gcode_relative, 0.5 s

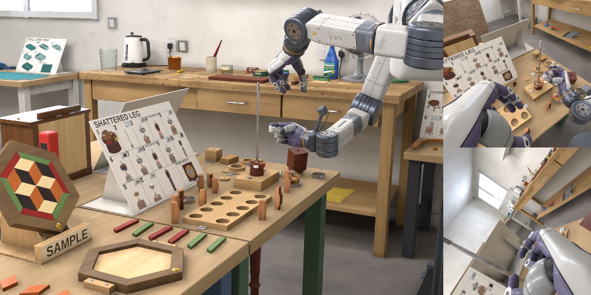R 515 -33 182, 100 0 9, 0 -100 -4, 16, tips 18 25 106, 17 69 108, 7 43 74, -10 40 66, -22 39 60. L 427 262 354, -31 -34 -89, -83 55 8, 44, tips 15 -16 124, 24 -73 126, 6 -77 125, -10 -40 66, -22 -39 60. Base. Camera 386 1975 587, 14 -96 -23, -99 -14 0

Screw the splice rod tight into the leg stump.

T1 G91 G1 X11.0 Y-25.7 Z53.6 A-1.1 B-15.6 C3.9 S16.5
T2 G91 G1 X29.6 Y-92.5 Z0.0 A-1.9 B26.2 C14.8 S24.6
T2 M100 (thumb) -0.1 -7.4 -0.4
T2 M100 (index) -0.5 3.3 -0.5
T2 M100 (middle) 0.0 6.6 -0.4
T2 M100 (little) 0.5 -0.3 -0.9
